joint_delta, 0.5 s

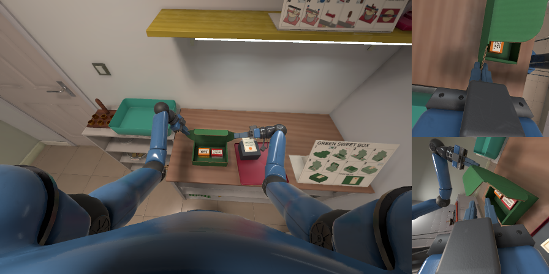R joints 17 23 69 74 -108 -34, 550 -147 1080, -1 96 -27, 52 -23 -82, 22. L joints 5 27 78 31 -106 -86, 592 147 1034, 0 -49 -87, -100 0 0, 6. Torso joints 821. Base. Camera 101 4 1735, 55 3 -83, 5 -100 0

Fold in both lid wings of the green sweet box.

R499480624407491393500 L500500501500500500499 B500500500
